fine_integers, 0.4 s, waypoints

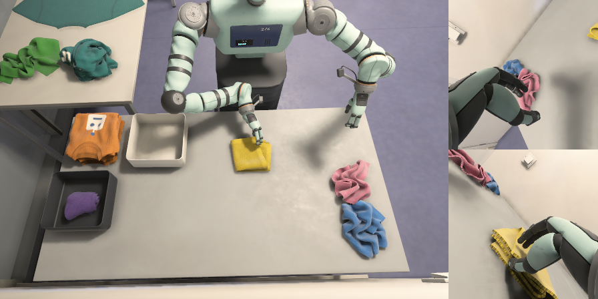R 437 7 792, 48 13 -86, 83 24 50, 30, tips 13 18 104, 17 60 105, 3 61 105. L 446 311 961, -9 0 -100, -99 9 9, 39, tips 13 -14 104, 18 -65 105, 3 -65 105. Base. Camera 948 -107 1797, -42 -2 -91, 2 100 -3
43688,739,79210,16582,22068,5906,3010,1259,1788,10433,1740,6046,10523,337,6070,10514,44618,31099,96067,20825,-22681,-935,3900,1275,-1359,10439,1760,-6514,10531,297,-6524,10509,0,0,0

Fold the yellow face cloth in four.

44439,365,79923,16567,22061,5929,3009,1260,1934,10433,1738,5949,10522,338,5924,10513,44637,31103,96058,20824,-22678,-953,3893,1285,-1336,10439,1756,-6584,10532,300,-6529,10505,11,0,0
